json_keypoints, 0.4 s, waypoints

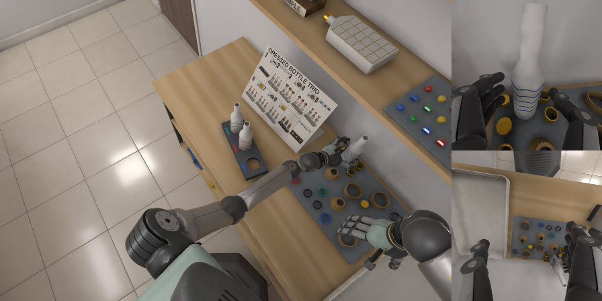R 459 -161 385, 0 0 -100, 0 100 0, 126, tips 0 -75 145, 23 74 147, 0 74 147, -23 74 147. L 839 28 115, 86 -38 -34, -40 -92 -1, 75, tips 0 47 145, 23 -46 147, 0 -46 147, -23 -46 147. Base. Camera 142 42 1155, 29 32 -90, 70 -71 -3
{"right": {"points": [458.7, -160.7, 504.9, 458.5, -233.7, 384.9, 458.5, -87.6, 384.9], "thumb": [0.0, -75.3, 145.1], "index": [23.0, 73.6, 146.7], "middle": [0.0, 73.6, 146.7], "ring": [-23.0, 73.6, 146.7]}, "left": {"points": [735.6, 73.3, 155.3, 820.0, -15.3, 114.4, 858.3, 71.7, 115.4], "thumb": [0.0, 47.1, 144.6], "index": [23.0, -45.5, 146.5], "middle": [0.0, -45.7, 146.7], "ring": [-23.0, -45.5, 146.6]}, "base": [0.0, 0.0, 0.000]}

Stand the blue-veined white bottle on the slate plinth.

{"right": {"points": [458.2, -160.6, 505.2, 458.0, -233.7, 385.3, 458.0, -87.6, 385.2]}, "left": {"points": [750.6, 65.8, 150.9, 840.1, -11.3, 110.0, 868.3, 52.9, 110.8], "thumb": [0.0, 33.0, 144.6], "index": [23.0, -31.3, 146.5], "middle": [0.0, -31.5, 146.7], "ring": [-23.0, -31.3, 146.6]}}
